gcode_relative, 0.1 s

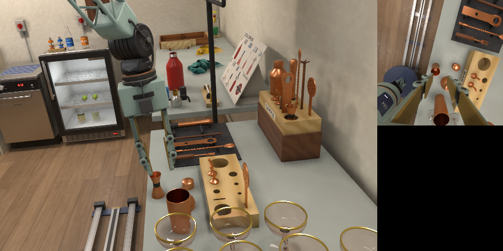R 620 73 119, 1 -12 -99, 82 -57 8, 48. Camera 123 -583 613, 62 66 -43, 69 -71 -8

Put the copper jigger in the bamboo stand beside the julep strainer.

G91 G1 X-1.0 Y5.5 Z-1.5 A1.4 B0.0 C-1.7 S47.7
